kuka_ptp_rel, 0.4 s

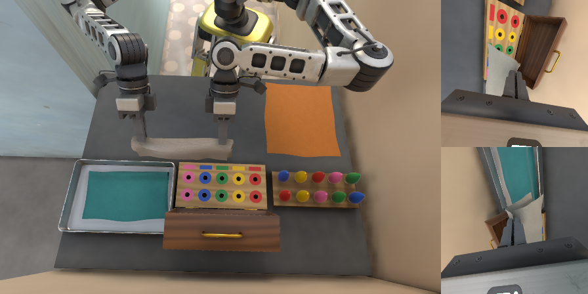R joints 81 18 -71 88 -124 79 -47, 572 2 1004, 54 23 -81, -74 -33 -58, 2. L joints 97 44 -92 117 -119 95 5, 490 192 1004, 54 23 -81, 74 32 59, 2. Torso joints 385. Base. Camera 719 278 1561, -34 -14 -93, -42 91 2

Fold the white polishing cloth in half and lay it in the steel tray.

R: GRIP(1.8)
L: GRIP(1.1)
